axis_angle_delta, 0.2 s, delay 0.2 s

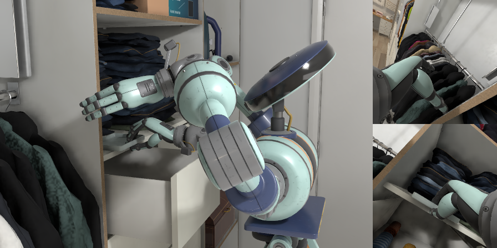R 450 107 7, 82 6 -56, 56 2 83, 4, tips 15 35 124, 22 53 125, 4 56 126, -13 53 121. L 386 345 161, 89 -18 -41, -19 -98 1, 96, tips 15 12 123, 21 -106 124, 4 -106 125, -13 -107 122. Camera -152 1202 291, 36 -92 -18, -93 -36 -1

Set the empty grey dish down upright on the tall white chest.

right position: -0.2 0.0 -0.2; rotation: -0.07 0.97 0.23 0.2; gripper: 0.7; thumb: -0.1 -0.1 0.0; index: 0.0 0.2 0.0; middle: 0.0 0.2 0.0; ring: 0.0 0.2 0.0
left position: 0.0 0.0 0.0; rotation: -0.63 -0.77 0.07 0.1
